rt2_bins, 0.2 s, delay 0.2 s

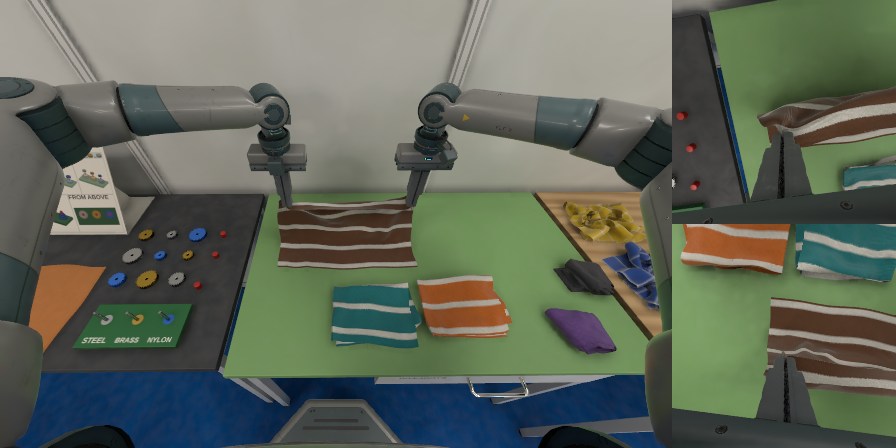R 644 -209 993, -1 0 -100, -1 100 0, 3. L 641 136 994, 0 0 -100, 0 -100 0, 3. Base. Head 0 48. Camera 136 0 1467, 67 0 -75, 0 -100 0

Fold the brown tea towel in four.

0 140 128 115 128 128 128 255 140 128 115 128 128 128 255 128 128 128 128 128
